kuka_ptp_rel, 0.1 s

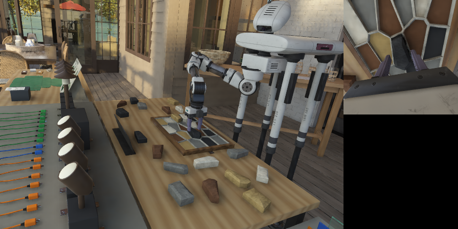R joints 54 108 -97 126 101 -74 157, 625 56 54, -1 0 -100, -100 -4 1, 54. Torso joints 585. Base. Camera 1273 1069 564, -42 -84 -35, -90 42 8

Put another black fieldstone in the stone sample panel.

PTP_REL {A1 -0.19, A2 0.21, A3 1.09, A4 -2.30, A5 1.30, A6 -1.31, A7 -1.95}
GRIP(70.3)
